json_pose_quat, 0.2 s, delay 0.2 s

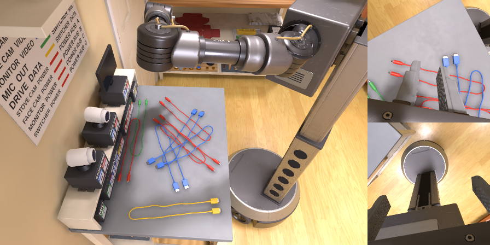R 294 -119 512, 0 0 -100, 0 -100 0, 110. L 483 257 260, -7 -39 -92, -99 16 1, 23. Base. Camera -53 916 924, 39 -50 -78, -80 -60 -1
{"right": {"position": [0.294, -0.119, 0.512], "rotation": [0.001, -1.000, 0.000, 0.000], "gripper": 0.110}, "left": {"position": [0.483, 0.257, 0.260], "rotation": [0.158, 0.637, -0.744, 0.127], "gripper": 0.023}, "base": [0.000, 0.000, 0.000]}

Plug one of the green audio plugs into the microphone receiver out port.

{"right": {"position": [0.293, -0.120, 0.512]}, "left": {"position": [0.528, 0.295, 0.194], "rotation": [0.159, 0.763, -0.591, 0.209]}}
